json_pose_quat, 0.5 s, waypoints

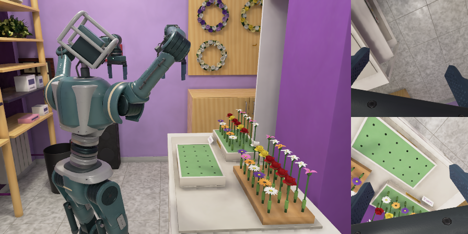R 337 -255 494, 1 -1 -100, 3 100 -1, 110. L 374 164 464, 0 0 -100, 0 100 0, 110. Base. Camera -700 -972 639, 80 54 -26, 56 -83 0
{"right": {"position": [0.337, -0.255, 0.494], "rotation": [0.007, 0.016, 1.000, -0.003], "gripper": 0.110}, "left": {"position": [0.374, 0.164, 0.464], "rotation": [0.000, 0.000, -1.000, 0.000], "gripper": 0.110}, "base": [0.000, 0.000, 0.000]}

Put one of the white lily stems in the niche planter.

{"right": {"position": [0.304, -0.438, 0.495], "rotation": [0.112, 0.269, 0.955, -0.045]}}
